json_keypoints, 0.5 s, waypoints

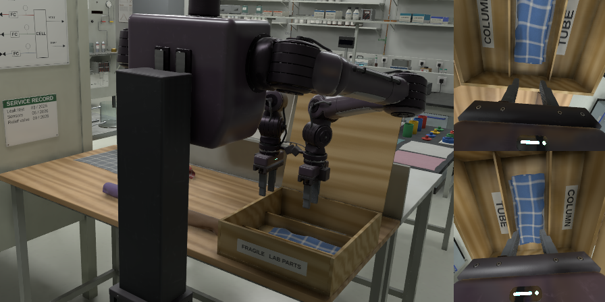R 425 -139 1012, 0 0 -100, 100 1 0, 43. L 425 13 1011, 0 0 -100, -100 -1 0, 43. Base. Camera -830 -688 1544, 79 54 -28, 57 -82 4
{"right": {"points": [425.2, -138.8, 1131.7, 393.5, -139.2, 1011.7, 456.4, -138.6, 1011.6]}, "left": {"points": [425.1, 12.4, 1131.3, 393.5, 12.2, 1011.3, 456.6, 12.8, 1011.3]}, "base": [0.0, 0.0, 0.000]}

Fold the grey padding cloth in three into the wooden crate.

{"right": {"points": [423.1, -138.5, 1131.7, 393.0, -139.1, 1011.4, 456.0, -138.5, 1012.1]}, "left": {"points": [424.4, 12.5, 1131.8, 392.8, 12.3, 1011.8, 455.9, 12.8, 1011.7]}, "base": [30.6, 100.4, 0.019]}
